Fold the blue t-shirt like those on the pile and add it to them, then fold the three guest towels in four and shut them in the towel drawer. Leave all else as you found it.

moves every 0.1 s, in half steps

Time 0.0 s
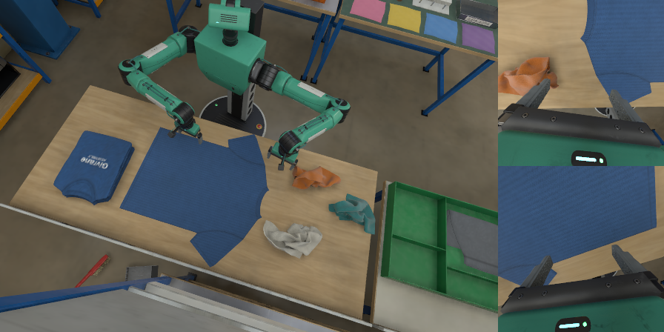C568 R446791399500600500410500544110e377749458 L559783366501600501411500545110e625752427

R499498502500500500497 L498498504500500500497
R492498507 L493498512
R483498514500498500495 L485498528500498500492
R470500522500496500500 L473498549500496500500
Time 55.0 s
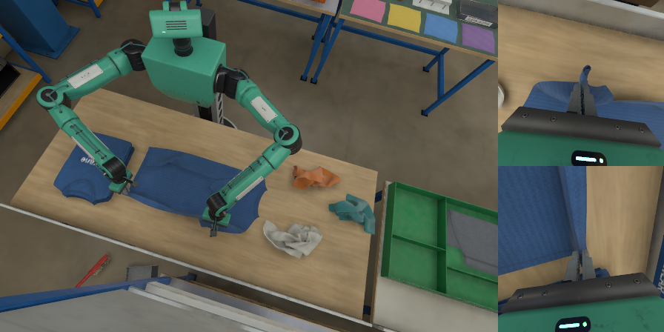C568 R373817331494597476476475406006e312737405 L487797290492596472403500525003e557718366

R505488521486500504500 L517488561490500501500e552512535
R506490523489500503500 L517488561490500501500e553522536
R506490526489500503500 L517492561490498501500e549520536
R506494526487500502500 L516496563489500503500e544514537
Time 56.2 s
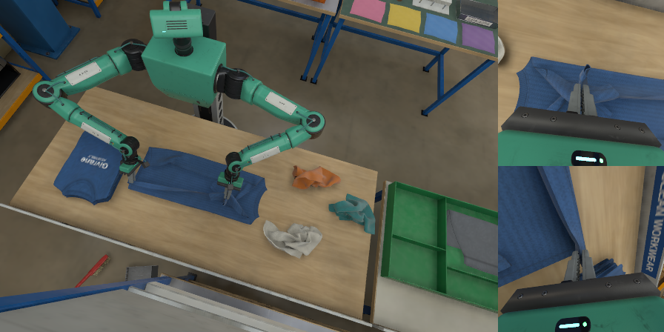C568 R376817345487586451478449417006e306738411 L497804326487586451403500525003e586733393

R503514520487500502500 L512542545490500501500
R501516519489500503500 L511546542492500502500
R502516517489500503500 L509546539492500502500e515528519
R503516515487500502500 L509542534492500502500e509526514
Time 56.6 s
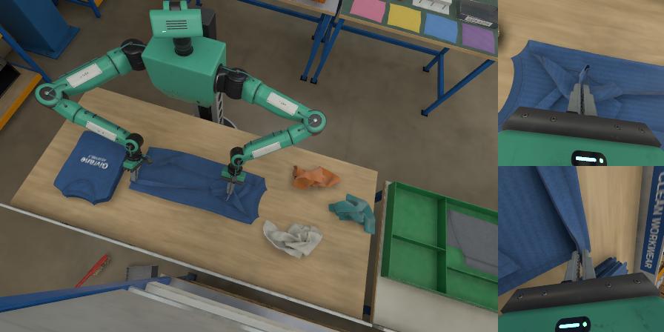C568 R377820349485580442480440422006e306742411 L500815336485582445403500526003e590739399

R502512513489500503500 L506534526493500501500e505516507
R501508510492500502500 L504524518
L501512512
hold
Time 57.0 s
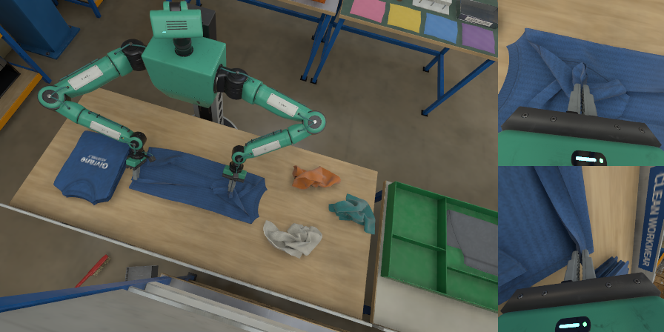C568 R378823350484577438481436426006e306746411 L501821340485580442403500526003e591741400

R499500502 L499498502
hold
hold
hold
hold
L499498502
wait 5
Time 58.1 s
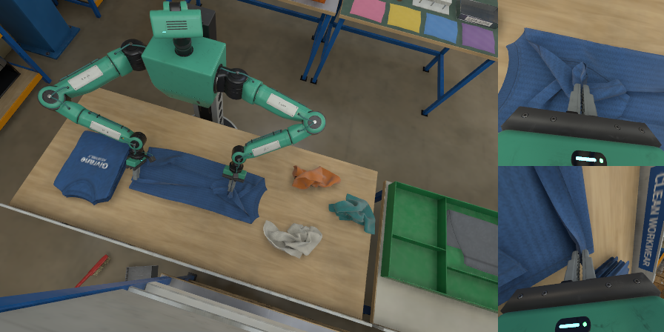C568 R378823350484577438481436426006e306746411 L501821340485580442403500526003e591741400

R501500514 L499500502
R506502526 L500502504
R506504531 L500502504
R505502528500500500524e500502500 L500502504499500502537
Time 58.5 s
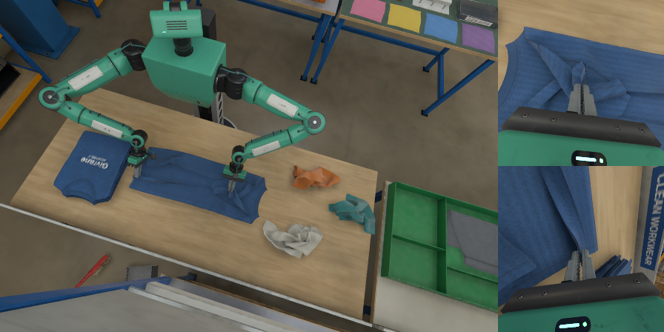C568 R379823354484577438481436426006e305747412 L501821340485580442403500526003e591742400

R502500517e500500500
Re501496498
hold
hold
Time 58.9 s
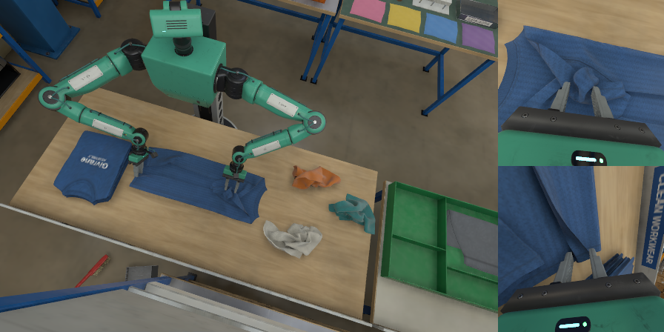C568 R379824356484577438481436426030e306746412 L501822340484580442403499526040e591741400

hold
L501496503
R501488507505500498500 L500484504504500497500
R501476510511500497500 L500470509509500496500
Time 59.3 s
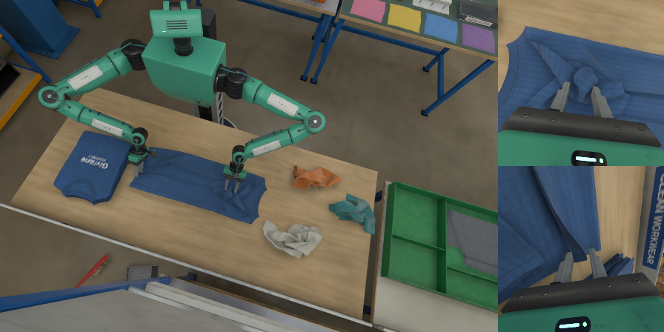C568 R379822357484578440480438424030e305746412 L501820341485581444403500526040e591741401

R502464513516500495500 L501458510514498496500
R502460513522500494497 L501452507519500494496
R500466504526500494500 L497456501524504493500
R497476496529500493497 L494466494525508491490
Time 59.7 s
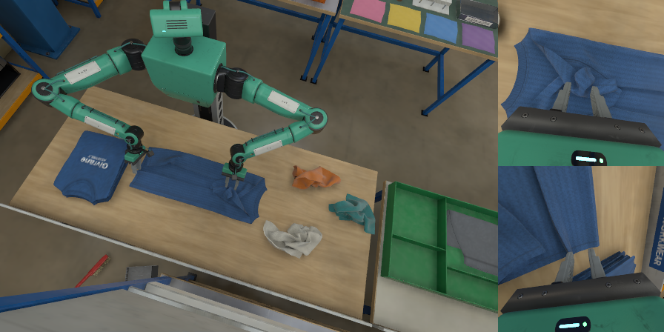C568 R380815358488588455478453415024e304738413 L501811341488590457404500527030e591738401

R497484485530500491500 L487474482525510488500
R494488478529500493496 L481480472525512488494
R493490471529500493500 L477484467526512489500
R494496469528500490496e516488484 L478492465525512488496
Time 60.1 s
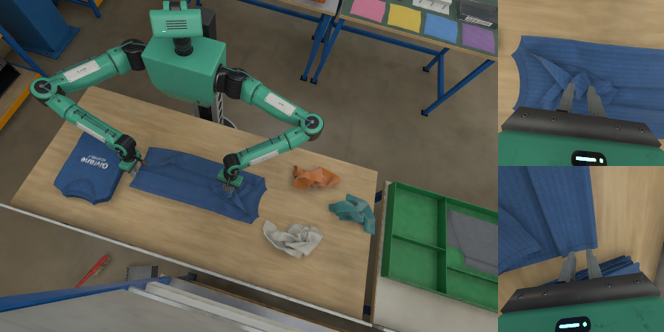C568 R379813353493597476476475406016e306734412 L498808334493597476407502536020e584733390

R493504467525500491500e521498477 L475506462524514490500
R492512464524500493497 L474524461525514491496
R493522467524500493500 L476542464525512491500
R492532473523500494500 L481552472522512494500
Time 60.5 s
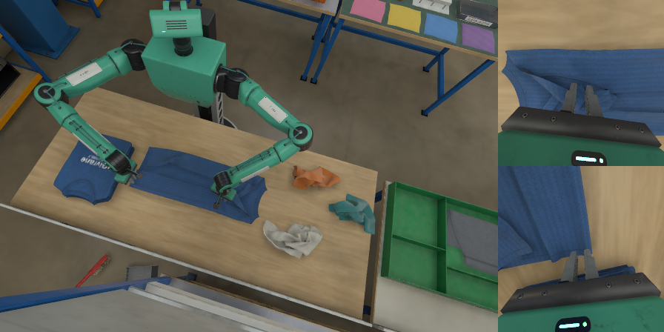C568 R377817345499600495475495403013e310736407 L493815326499600495411501545016e572730375

R496536486515500497500 L491556488514508496500
R501536503 L498556504505506498500e477516479
R501530510 L503544511
R501524512 L504530514498502499500
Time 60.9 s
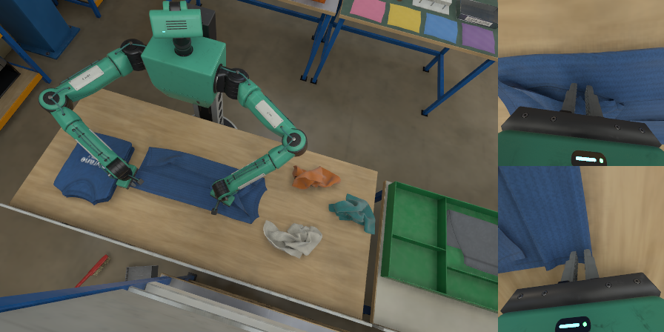C568 R377824344500600500475500403013e313740404 L492825326500600500413500549016e566733370

R501514512 L507518517
R501504512 L508506523500502500500
R502500517 L513498530500504500500
R504500522 L518498539500504500500
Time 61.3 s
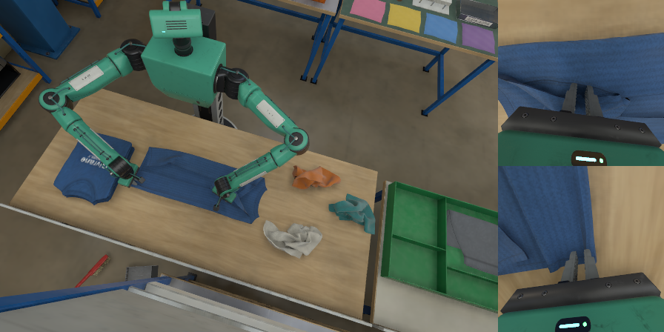C568 R378826347500600500475500403013e312741405 L495828331500600500414500551016e569735372

R504502527 L520498543500504500500
R505502528 L521500545500506500500
R506502526e495496502 L523500546e528502529
R506502526 L524500547500504500500e524496527
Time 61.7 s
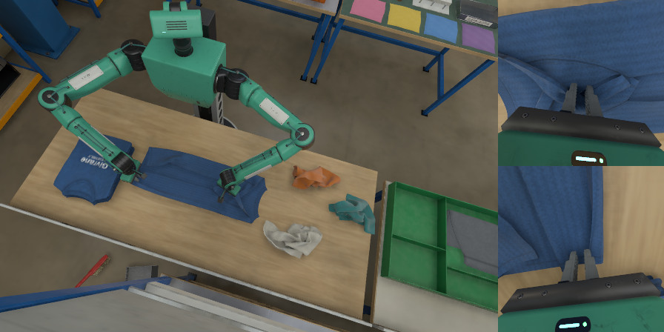C568 R379827353500600499475499403013e310741406 L500828341500600500416500554016e576735379

R505500525 L527500547500504500500e525500529
R505500525 L527500547500504500500e528506533
R504504527 L528500545
R505500525 L529500543501502498500
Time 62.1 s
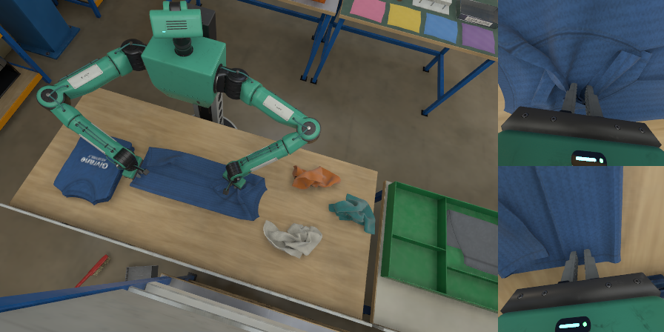C568 R380827357500600499475499403013e309741408 L505828349499600500417500556016e583736387

R505500525 L528500545501502498500
R505500525 L528500545500502500500e529520543
R506498526 L528498545
R506496526 L528498545
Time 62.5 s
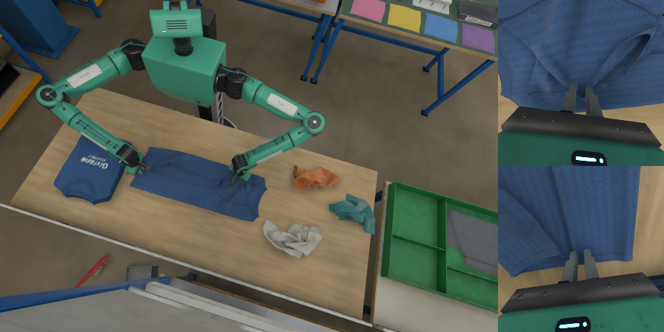C568 R382827363500600499475499403013e308741409 L512828360500600500418500557016e590740398

R505494525 L523492542
R502488522 L519486540
R501470514501500498500 L512470529
R501454507 L504458518
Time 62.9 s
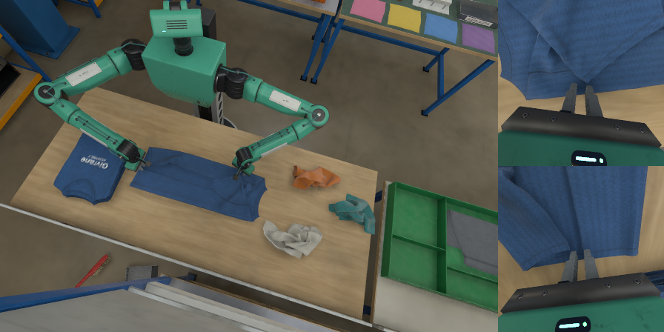C568 R382823367500600500475500403013e307739411 L516824367500600500418500557016e594741408

R500452504 L499456511
R501456503 L497458505
R499464502 L498466504
R499474502 L498476504
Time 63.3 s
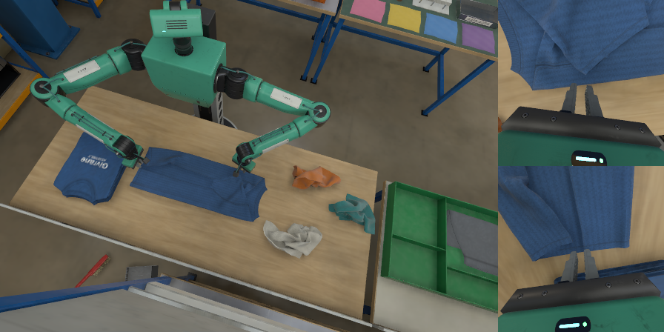C568 R383814367500600500475500403013e306735412 L516816368500600500418500557016e596741411

R499486502 L498486504
R499494502
hold
hold
L499498502 B500501499
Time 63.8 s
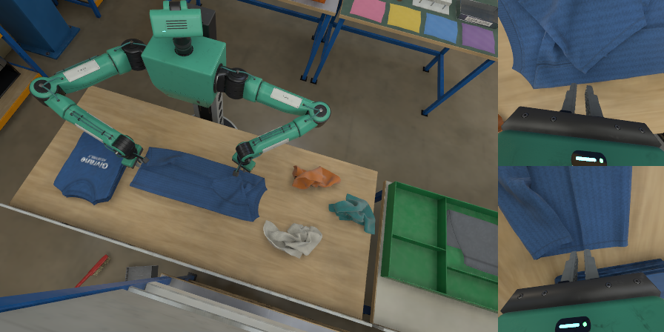C568 R383813367500600500475500403013e305734412 L516815368500600500418500557016e596741412

B498506492
B495516480
B492528466
B490538453
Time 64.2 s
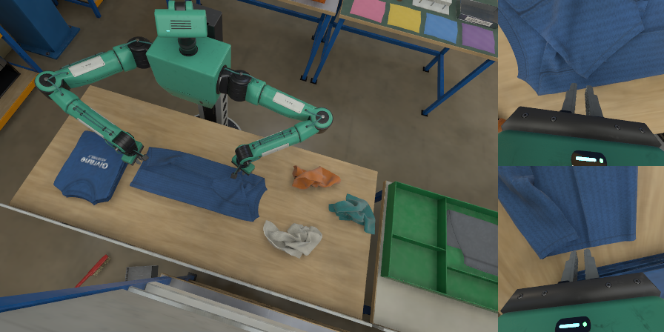C568 R383813373501600500468500405013e309734421 L515814363500600500422500563016e598741403

B488546442
B486553435
B485558429
B486558428
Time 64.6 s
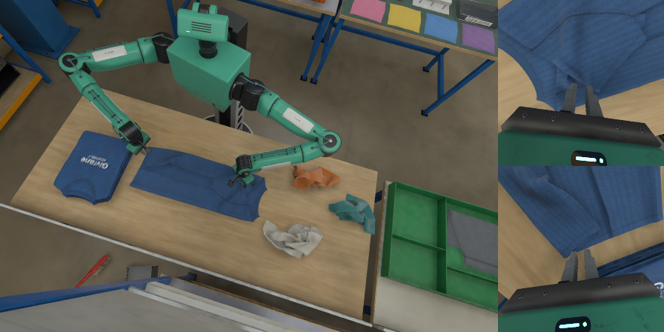C568 R387813386500600500449500414013e323734447 L515815350500600500437500577016e604741374

B486557429
B487553434
B488547442
B490538452
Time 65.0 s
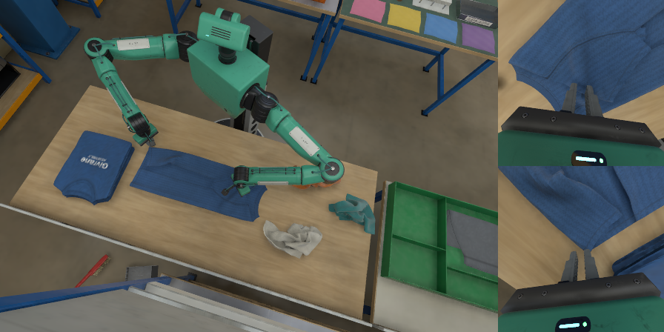C568 R394813398500600500434500425013e343734471 L513815338500600500452500588016e604741344

B492528464
B495517479
hold
hold
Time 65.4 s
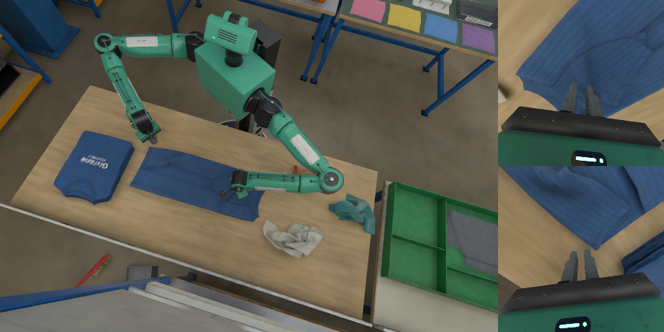C568 R396813401500600500430500429013e351734479 L511815335500600500457500590016e602740332

R499498502500506500500 L480492498500496500500 B500500500
R500494500500512500503 L463486493500492500504
R501492498500518500500 L443482487500488500500
R501490498500524500504 L426480485500486500506
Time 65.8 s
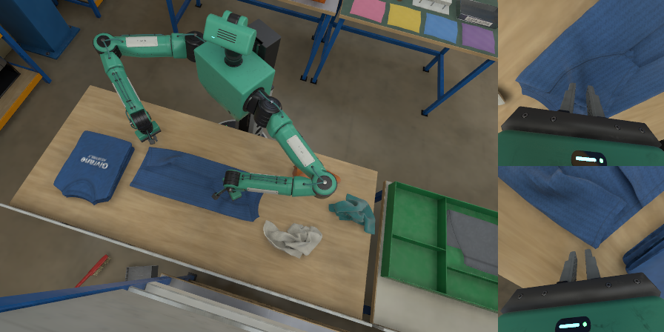C568 R396813401500600500424500435016e351734478 L504813333500600500452500588020e594739327

R498490499500530500500 L412476486500482500500
R498492499500532500503 L406474488500480500503
R499492497500530500500 L404476489499482502500e399474459
R499492497500530500503 L403478491499482502504e398470465
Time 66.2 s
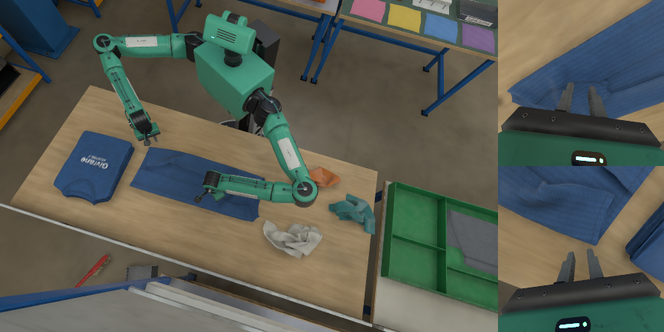C568 R395811400500600500412500453023e352734478 L483808329500600501441500580027e574734316

R499492497500532500500 L402480492499480502500
R499494497500532500503 L402484497500480500504
R500496496500532500500e500494496 L401488503500480500500
R500496496500532500500 L400490508499480502500
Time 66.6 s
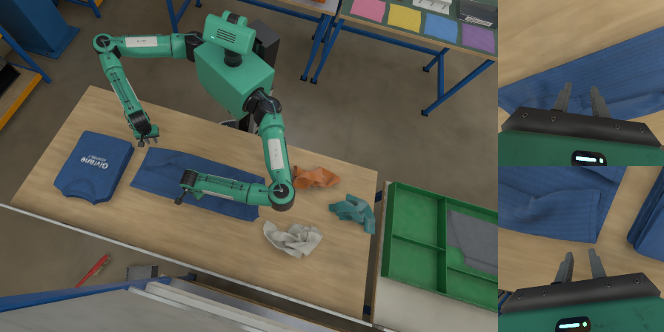C568 R395810398500600500402500480029e352733477 L459805328501600501428500569035e551730311

R500496496500530500500 L402492513499480502500
R500498496500526500504 L403496516499482502504
R498500495500520500500 L404498518499484502500e396496507
R498500495500516500500 L403498520499484502500e398494513
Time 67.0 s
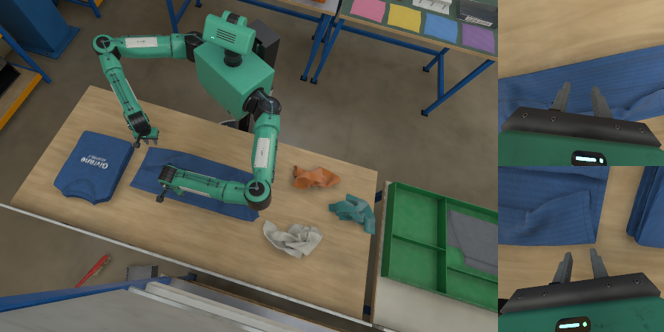C568 R395810397500600500400500496033e352733476 L440805331500600500420500560039e529729311

R498500495498516499500 L402500522499484502500
R498500495498516499504 L402502522499484502503
R498500495500514500500 L404504523500484500500
R501502494500514500500 L404506521500484500500
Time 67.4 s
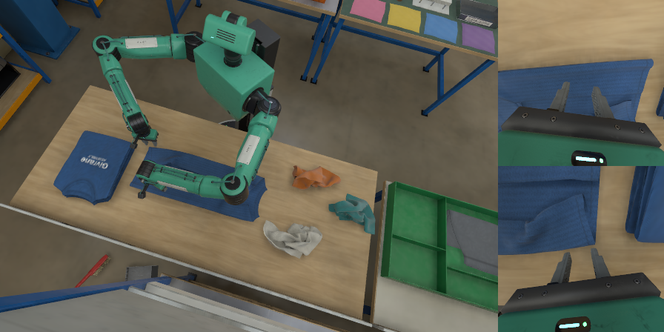C568 R394810395500600500400500509037e352734475 L415806336501600500412501548042e507730316

R499504493499516502500 L404508521499484502500e404510539
R499504493499516502503 L405508524499484502504
R499504493500518500500 L405510524499484502500
R499508493500516500500 L408516523499484502500
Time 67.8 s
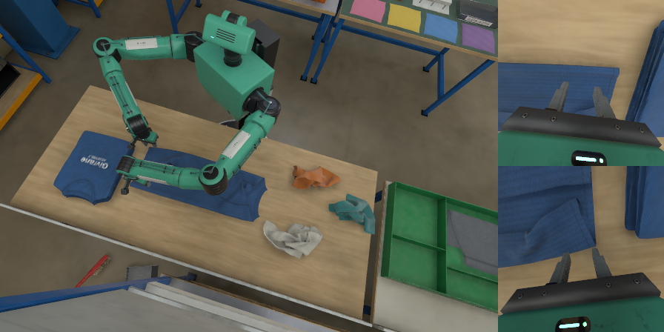C568 R393812393500600500403500522040e353734473 L394809341501600500407501537046e486733325

R501520494500510500500 L422532522499482502500
R502532496 L438544519499484502500
R502534496e502516488 L457546513499488502500e450532537
R501528498 L473538508499492502500
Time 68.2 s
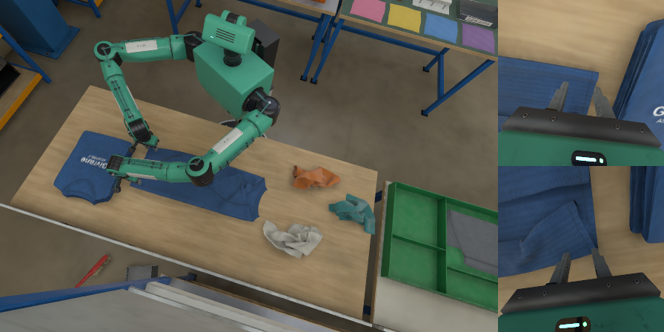C568 R393818392500600500403500525040e353737471 L382817344501600501404501527046e472740335

R503514499 L489520503
hold
hold
hold
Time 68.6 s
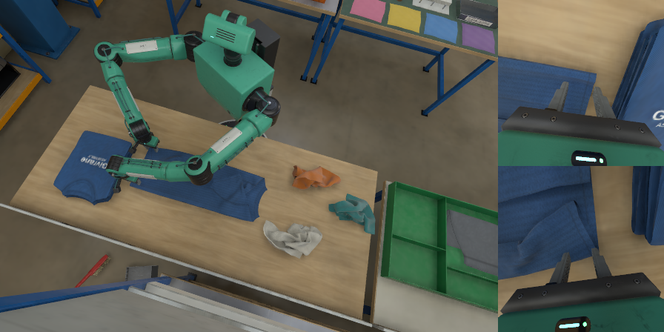C568 R393820392500600500403500525040e353738471 L380820345500600500403500526046e470741337

hold
hold
R502498501 L504498500
L505498498
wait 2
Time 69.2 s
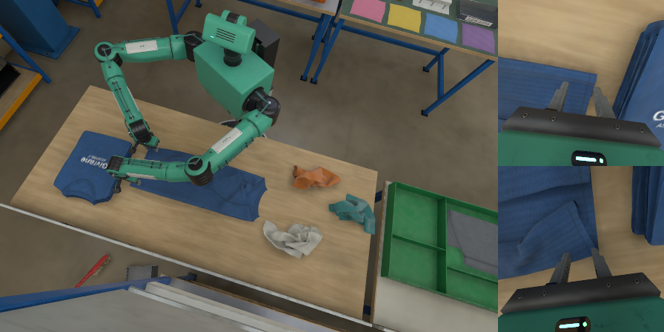C568 R393820392500600500403500525040e353738471 L380820344500600500403500526046e471741336

R502498501
hold
R502500501 L504502502
R502506501 L504508502
R502514501 L504516502
R502520501 L504524502
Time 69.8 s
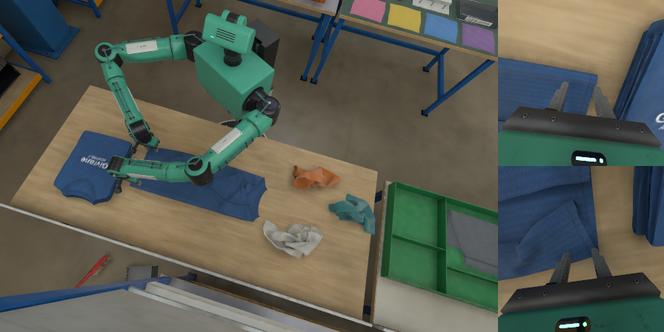C568 R393821392500600500403500525040e353739471 L380822345500600500403500526046e471743336

R502524501500500500503 L504530502
R500526500 L505530503
R502524501 L505526503
R502516501 L504518502
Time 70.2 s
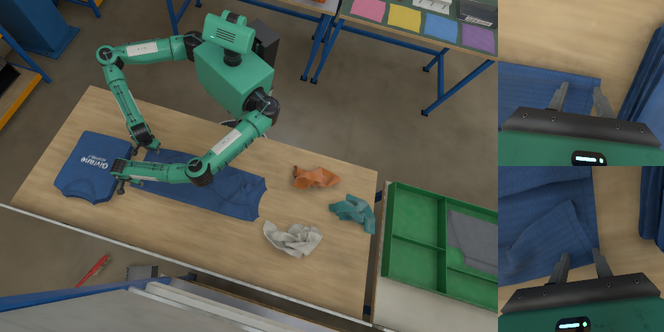C568 R393827392501600500403500525043e353743470 L381828345500600500403500526046e471747337

R503508499 L504512502
R503502499499500502497
hold
hold
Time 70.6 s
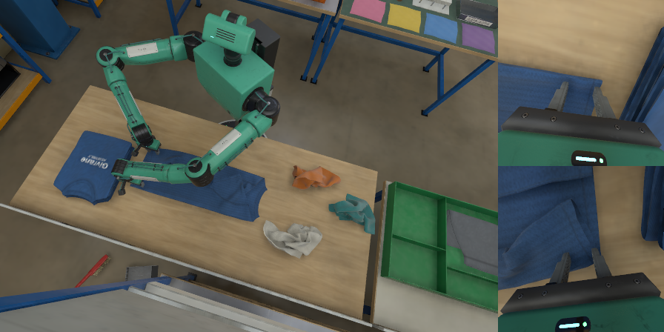C568 R393828392500600500403500525040e353743470 L381830345500600500403500526046e470748337

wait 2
R502498501
R502498501500500500503
R502502501 L502502501
R502504501500500500497 L502504501
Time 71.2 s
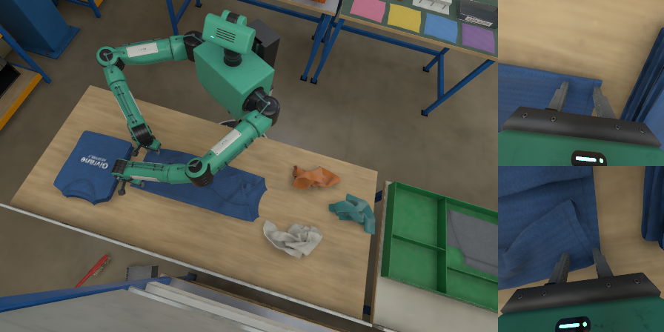C568 R393829392500600500403500525042e353743470 L381831345500600500403500526046e470748337

R502506501 L502506501
R502506501 L503506499
L503506499
R502506501 L503506499
hold
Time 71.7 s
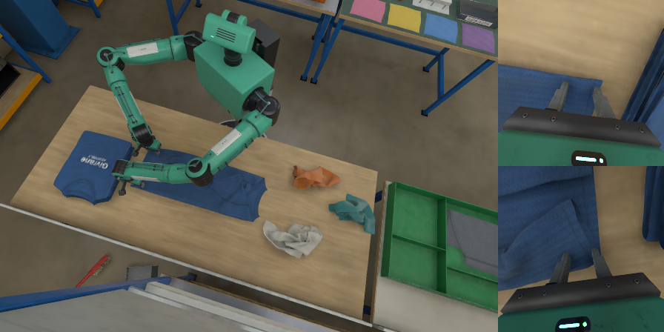C568 R393829392500600500403500525040e353744470 L381831345500600500403500526046e470749337

R502506501500500500503 L503506499
hold
hold
R502506501501500498497
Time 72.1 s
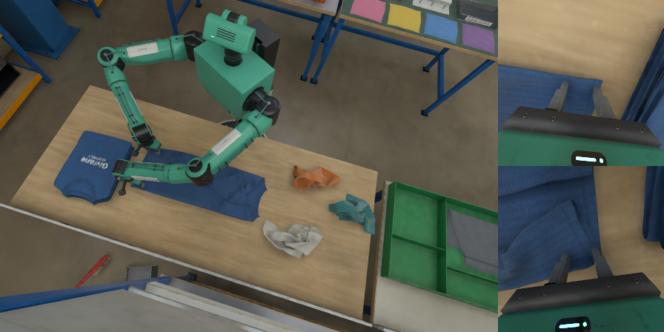C568 R393829392500600499403500525042e353744470 L381832345500600500403500526046e470749337

R502506501501500498490
R502506501500500500504
R502506501500500500509
hold
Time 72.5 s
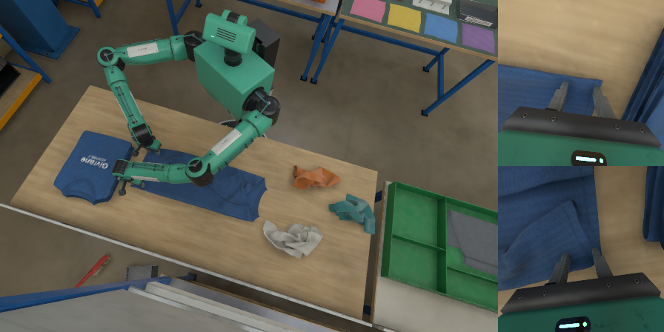C568 R393829392500600499403500525042e353744470 L381832345500600500403500526046e470749337

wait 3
L503508499
R502506501500500500494 L503506499500498500493
R504506500 L505506498
R507506499500500500494 L508508498500500500490
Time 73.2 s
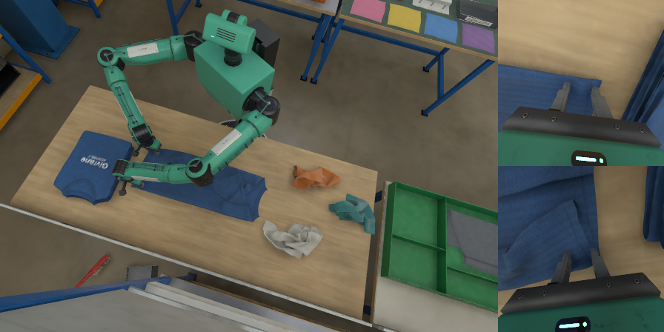C568 R393829392500600499403500525031e353744470 L381832345500600500403500525034e470749337

R507506499 L510506499
R509506500501500498495 L510506499500500500493
R509506500 L513506498
R509506500500500500494 L511506497499500497494
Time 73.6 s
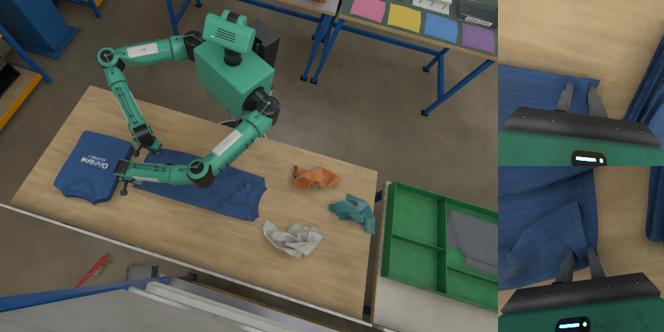C568 R394829392500600500403500525021e354744469 L382832345499600500403499525022e472749336

R509506500 L511508497
R509506500500500500495 L510508499500500500494
R510506499 L513506498
R510506499501500498494 L513506498501500498494
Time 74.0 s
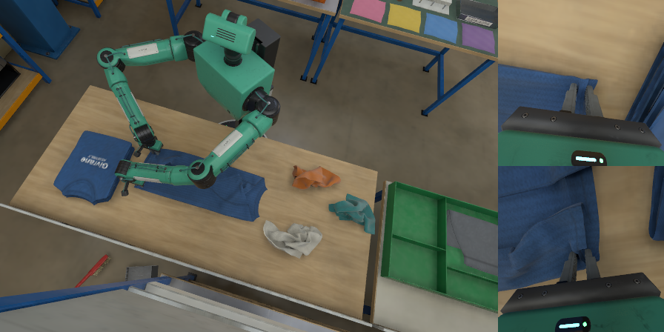C568 R395829392500600499403500525016e354744468 L383832345499600500403499525016e473748335

R509506500 L511508497
R507506499500500500495 L510508499501500498494
R509506500500500500495 L513506498500500500494
R509506500 L511508497
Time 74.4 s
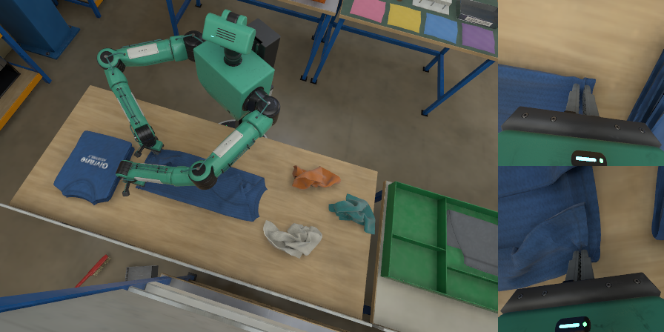C568 R396829391500600499403500525003e354745468 L385832344499600500403499525007e474748334

hold
L507506499
hold
R504506500 L505508498
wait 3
R504498500502500501500 L507498499
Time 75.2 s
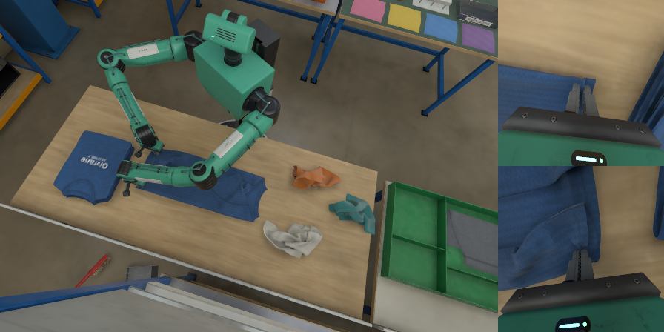C568 R397829391500600499403500525003e354745467 L385832344499600500403499525007e475748333

R507490499 L508488498
R510476499 L510474499500500500500
R510462499501500503500 L512460499501500503500
R509456500 L512452499
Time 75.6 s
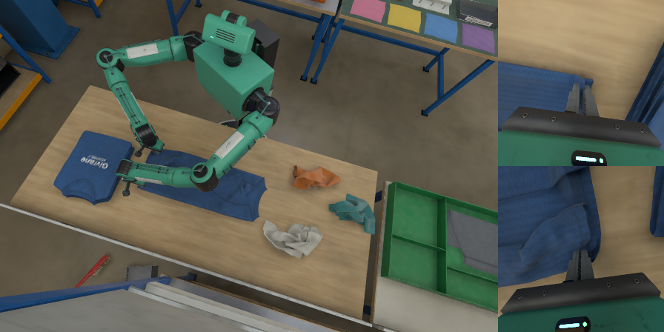C568 R398825391499600500403499525003e354742466 L387827344499600500403499525007e477746331

R510458499500500504500 L510454499501500503500
R507468499 L507466499501500503500
R507478499 L505478498
R504488500 L504488502
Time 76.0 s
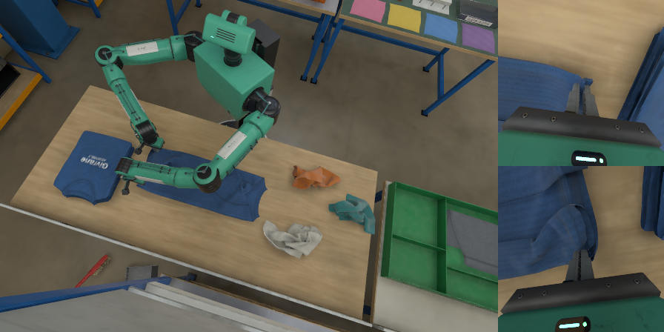C568 R399818390497600500403497525003e354739466 L388820343497600501403497525007e480742329

hold
L502498501
R502498501
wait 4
R503500499
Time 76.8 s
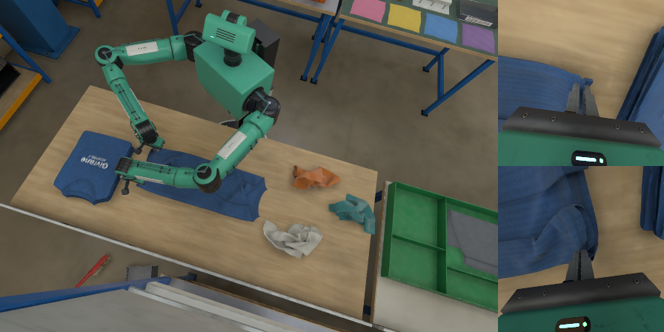C568 R400817390497600500403497525003e354738466 L388819343497600501403497525007e480742329

hold
hold
R502498501
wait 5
R506484501502500501500 L506482501501500503500
R512468499501500503500 L512466499
